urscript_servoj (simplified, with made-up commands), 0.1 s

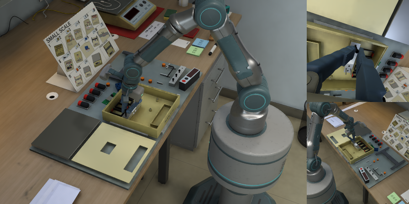R joints -22 25 114 -7 31 117, 522 181 93, 18 0 -98, 98 2 18, 9. Torso joints 69. Base. Camera -149 1273 1259, 33 -67 -66, -89 -45 1
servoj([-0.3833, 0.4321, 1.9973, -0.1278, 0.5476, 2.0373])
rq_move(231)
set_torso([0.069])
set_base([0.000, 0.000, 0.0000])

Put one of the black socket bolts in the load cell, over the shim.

servoj([-0.3837, 0.4413, 2.0010, -0.1306, 0.5339, 2.0414])
rq_move(239)
